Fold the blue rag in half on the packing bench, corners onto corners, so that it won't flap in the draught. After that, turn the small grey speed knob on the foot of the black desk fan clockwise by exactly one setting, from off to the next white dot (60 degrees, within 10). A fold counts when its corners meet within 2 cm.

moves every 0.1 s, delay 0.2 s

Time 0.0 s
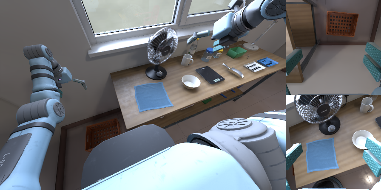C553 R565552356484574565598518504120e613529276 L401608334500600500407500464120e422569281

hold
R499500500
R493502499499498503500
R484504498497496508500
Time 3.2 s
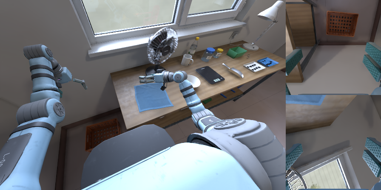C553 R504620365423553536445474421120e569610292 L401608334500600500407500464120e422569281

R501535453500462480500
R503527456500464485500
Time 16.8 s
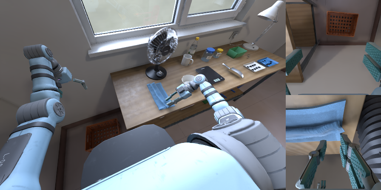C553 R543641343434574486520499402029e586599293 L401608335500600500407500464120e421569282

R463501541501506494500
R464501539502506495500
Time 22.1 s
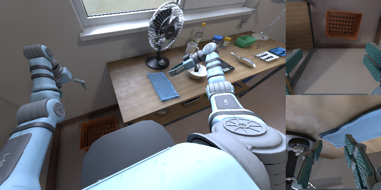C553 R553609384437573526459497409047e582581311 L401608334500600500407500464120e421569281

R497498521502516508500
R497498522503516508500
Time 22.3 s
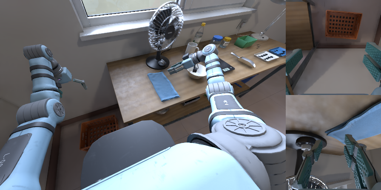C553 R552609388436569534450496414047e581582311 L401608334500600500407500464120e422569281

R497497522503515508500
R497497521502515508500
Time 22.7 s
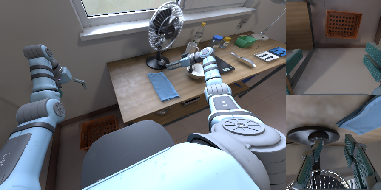C553 R551608397437560549433491426047e580584310 L401608334500600500407500464120e422569281

R498497521503515508500
R498498519502513507500
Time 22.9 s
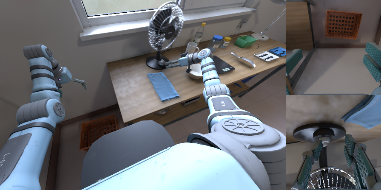C553 R550607402440556557426488434047e579585310 L401608334500600500407500464120e422569281

R498498515502511506500
R499499509501507503500
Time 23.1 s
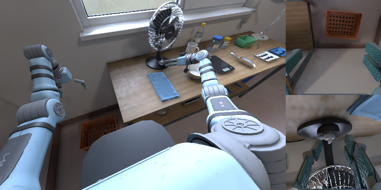C553 R550607406443552563421484441047e578586310 L401608334500600500407500464120e422569281

R500499503501503501500
hold
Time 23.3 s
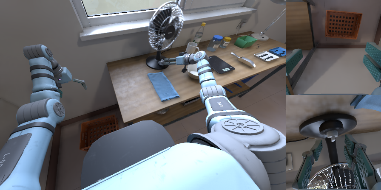C553 R550607408445550566418483445047e577587310 L401608334500600500407500464120e422569281

hold
R493505509
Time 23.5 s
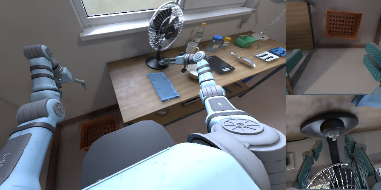C553 R550606408445550567418483446047e577587310 L401608334500600500407500464120e422569281

R487509518
R485510518
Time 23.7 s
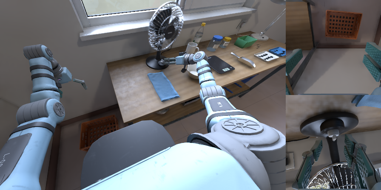C553 R549607410445550567418483446047e575587312 L401608334500600500407500464120e421569281

R488509514
R491508511
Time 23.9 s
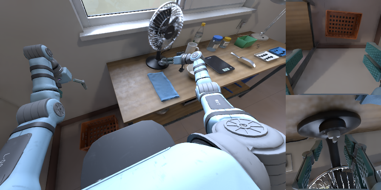C553 R546610413445550567418483445047e570584315 L401608334500600500407500464120e422569281

R494507508
R496505504
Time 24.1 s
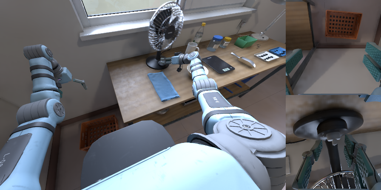C553 R544611416445549567418483445047e567581318 L401608334500600500407500464120e422569281

hold
hold
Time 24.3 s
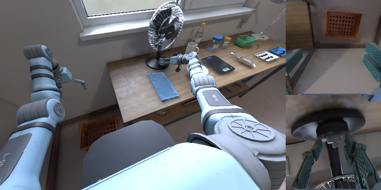C553 R543612417445549567418483445047e565579319 L401608334500600500407500464120e422569281

hold
R500499500500500500460
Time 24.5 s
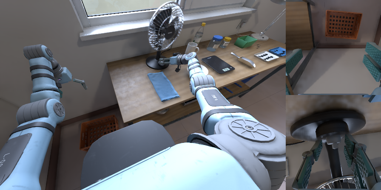C553 R543613417445550567418483446047e565579319 L401608334500600500407500464120e422569281

R500499500500500500460
R500500500500500500460
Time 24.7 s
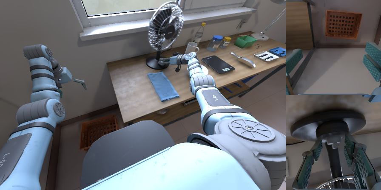C553 R543613417445550567418483446045e565579319 L401608334500600500407500464120e422569281

R500500500500500500468
hold
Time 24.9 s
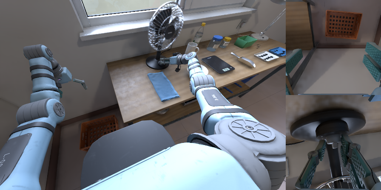C553 R543612417445550567418483445030e565579319 L401608334500600500407500464120e422569281

hold
hold
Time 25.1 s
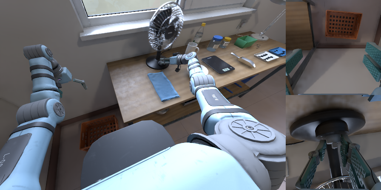C553 R543612417445550567418483445030e565579319 L401608334500600500407500464120e422569281

hold
R501501500499508500500
R500501500499515499500
R499501499501518500500
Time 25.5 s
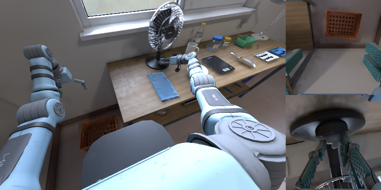C553 R543612417446550567417483446030e565582318 L401608334500600500407500464120e422569281

R499502499501517501500
R499502500501517501500
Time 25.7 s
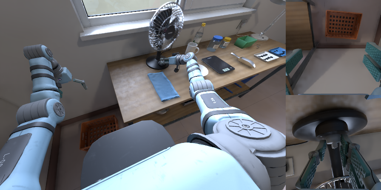C553 R543612417456551574411484458030e566590314 L401608335500600500407500464120e422569282

R498502500500517501500
R498502500500516501500
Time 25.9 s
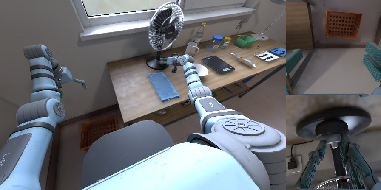C553 R543612417466550580406484471030e565594311 L401608334500600500407500464120e422569282

R498502500500516501500
R498502500500516501500
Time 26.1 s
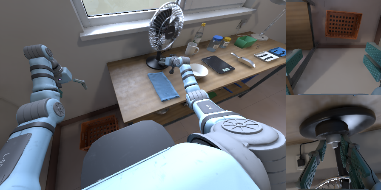C553 R543612417478550584403484484030e562597310 L401608335500600500407500464120e422569282

R497502500499517501500
R497502501499517501500
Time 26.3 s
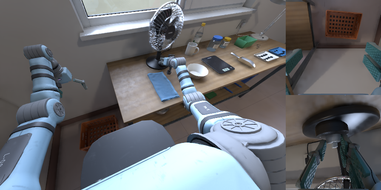C553 R542612416488549586401484496030e558599309 L401608334500600500407500464120e422569281

R497502501500516501500
R497502501500516501500
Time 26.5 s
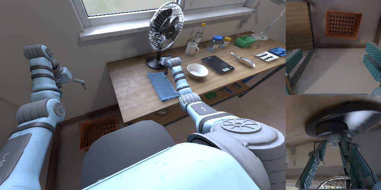C553 R542612416501550587402484510030e552599309 L401608334500600500407500464120e422569282

R497502501499516501500
R497502501499516501500
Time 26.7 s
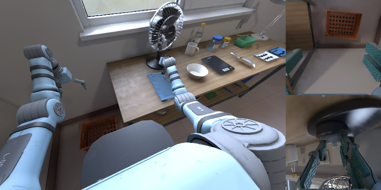C553 R542612416512549586404483522030e547599310 L401608334500600500407500463120e422569282

R497502501499515500500
R497502501499509500500
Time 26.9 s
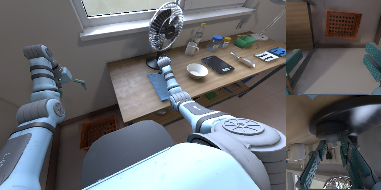C553 R541612416523549584408483534030e541597312 L401608334500600500407500463120e422569282

R498502501
hold
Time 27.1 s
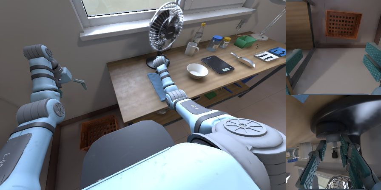C553 R541612416532549581412484545030e538595313 L401608334500600500407500463120e422569282

hold
R498502501500500501500
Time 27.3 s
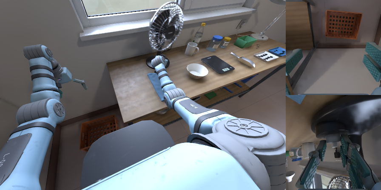C553 R541612416532549581412484545030e537595313 L401608334500600500407500463120e421569281

L500501501
hold
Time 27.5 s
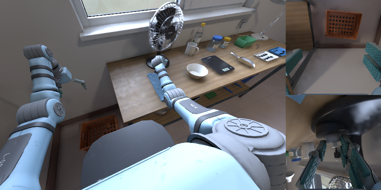C553 R541612416532549581412484545030e537595313 L401608334500600500407500463120e421569282

hold
hold
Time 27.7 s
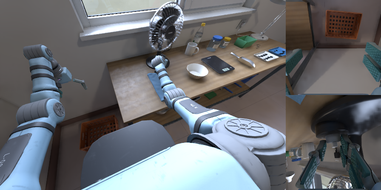C553 R541612416533549581412484545030e537594313 L401608334500600500407500463120e421569282

hold
hold
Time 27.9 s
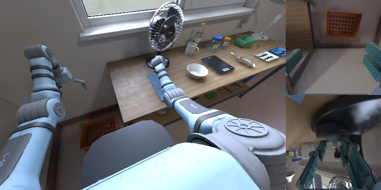C553 R541612416533549581412484545030e537594313 L401608335500600500407500463120e421569282

hold
hold
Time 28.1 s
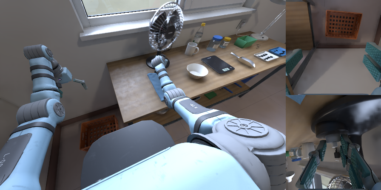C553 R541612416533549581412484545030e537594313 L401608335500600500407500463120e421569282

hold
hold
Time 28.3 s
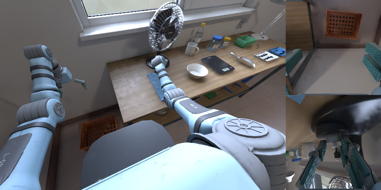C553 R541612416533549581412484545030e537595313 L401608335500600500407500463120e421569282

hold
hold
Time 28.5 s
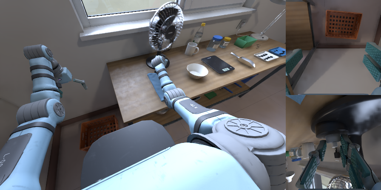C553 R541612416533549581412484545030e537595313 L401608335500600500407500463120e421569282

hold
hold
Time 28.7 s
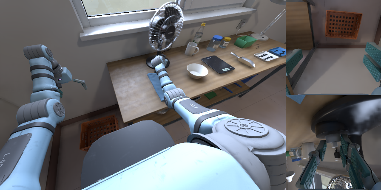C553 R541612416533549581412484545030e537595313 L401608335500600500407500463120e421569282

R498502501500499501512
hold
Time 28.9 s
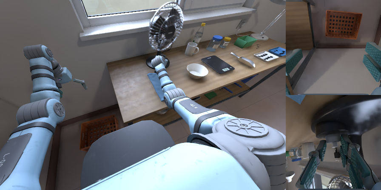C553 R541612416533549581412484545030e537595313 L401608335500600500407500463120e421569282

R498502501500500501500
L499500500
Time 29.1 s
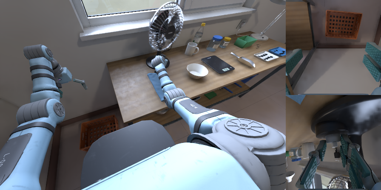C553 R541612416532549581412484545033e537595313 L401608335500600500407500464120e421569282

R500499499
R499499497
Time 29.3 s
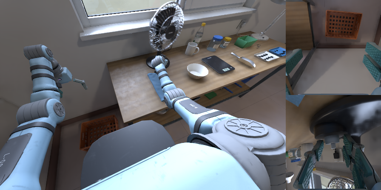C553 R541613416532549581412483545042e537594312 L401608334500600500407500464120e422569281

R497498494
R494495486
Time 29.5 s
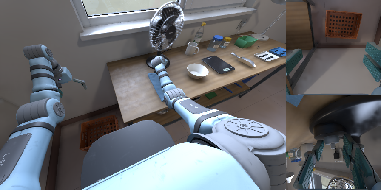C553 R540612416532549581412483545042e537595312 L401608334500600500407500464120e422569281

R493492479499499500500
R497490474496496499500
